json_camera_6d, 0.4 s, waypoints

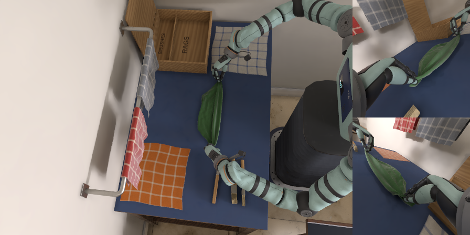R 197 -175 1497, 4 76 65, -94 24 -23, 0, tips 14 35 105, 19 42 106, 3 38 105. L 153 126 1374, 15 -9 99, 84 53 -8, 0, tips 12 -38 105, 18 -43 106, 2 -40 106. Base. Camera 1364, -9 -38 -92
{"right": {"position": [0.197, -0.175, 1.497], "rotation": [0.326, 0.603, -0.728, -0.945, 0.238, -0.226], "gripper": 0.000, "thumb": [0.014, 0.035, 0.105], "index": [0.019, 0.042, 0.106], "middle": [0.003, 0.038, 0.105]}, "left": {"position": [0.153, 0.126, 1.374], "rotation": [0.517, -0.842, -0.151, 0.843, 0.532, -0.077], "gripper": 0.000, "thumb": [0.012, -0.038, 0.105], "index": [0.018, -0.043, 0.106], "middle": [0.002, -0.040, 0.106]}, "base": [0.000, 0.000, 0.000]}

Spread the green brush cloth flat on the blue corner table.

{"right": {"position": [0.207, -0.174, 1.495], "rotation": [0.329, 0.602, -0.727, -0.943, 0.243, -0.226], "gripper": 0.000, "thumb": [0.015, 0.055, 0.097], "index": [0.016, 0.029, 0.099], "middle": [0.004, 0.033, 0.102]}, "left": {"position": [0.163, 0.124, 1.374], "rotation": [0.519, -0.841, -0.152, 0.842, 0.534, -0.082], "gripper": 0.000, "thumb": [0.014, -0.057, 0.097], "index": [0.016, -0.027, 0.098], "middle": [0.004, -0.033, 0.102]}, "base": [0.001, -0.001, -0.001]}
